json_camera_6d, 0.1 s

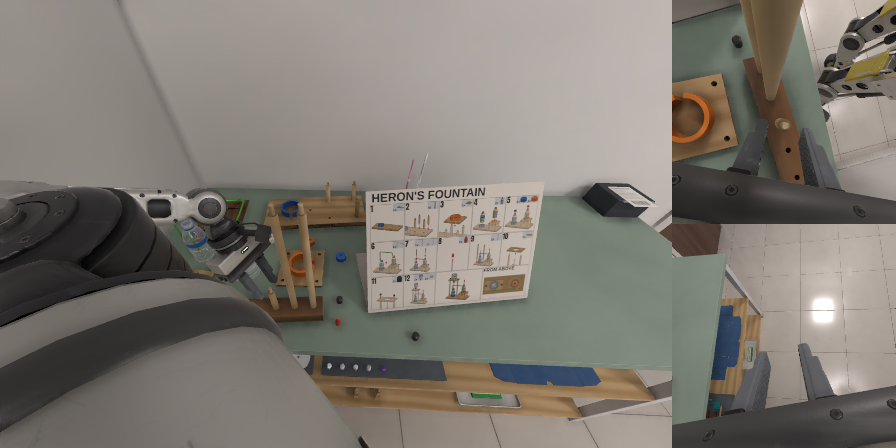R 526 252 -19, 56 53 64, 18 68 -72, 31. L -155 134 522, 36 80 49, -46 60 -65, 34. Base. Head 45 43. Camera 573, 0 -73 -69
{"right": {"position": [0.526, 0.252, -0.019], "rotation": [0.807, -0.515, -0.289, 0.176, 0.676, -0.715], "gripper": 0.031}, "left": {"position": [-0.155, 0.134, 0.522], "rotation": [0.811, -0.010, -0.585, -0.461, 0.605, -0.649], "gripper": 0.034}, "base": [0.000, 0.000, 0.000], "head": [0.785, 0.758]}

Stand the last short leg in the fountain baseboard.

{"right": {"position": [0.526, 0.252, -0.019], "rotation": [0.807, -0.515, -0.289, 0.176, 0.676, -0.715], "gripper": 0.032}, "left": {"position": [-0.146, 0.154, 0.534], "rotation": [0.811, -0.010, -0.585, -0.461, 0.606, -0.649], "gripper": 0.034}, "base": [0.000, 0.000, 0.000], "head": [0.783, 0.758]}
